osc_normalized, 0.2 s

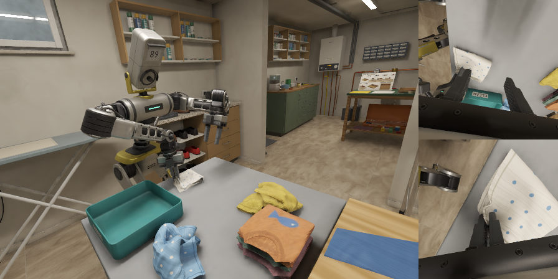R 314 -103 15, 9 6 -99, 83 55 11, 6. L 433 37 171, -6 -34 -94, 98 -18 0, 60. Base. Camera 926 -660 460, -56 77 -31, 82 56 -7

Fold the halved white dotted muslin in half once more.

[0.008, 0.004, 0.000, 0.000, 0.000, 0.000, 0.88, 0.000, 0.000, 0.000, 0.000, 0.000, 0.000, -0.09, 0.000, 0.000, 0.000]
